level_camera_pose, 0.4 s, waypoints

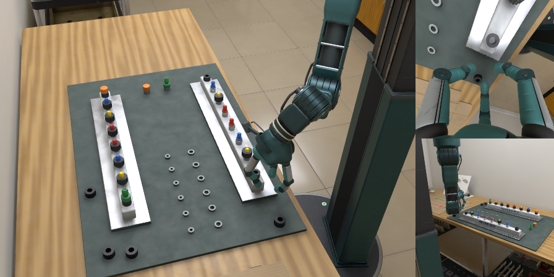R 156 848 810, 0 100 1, 98 0 19, 39, tips 0 -28 152, 24 14 153, -24 14 152. Base. Camera 1804, 0 66 75, 100 0 0
R539712453500600501598500519039t500500500i500500500m500500500 B500500500

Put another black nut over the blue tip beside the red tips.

R545721437500600500590500543040m499500500
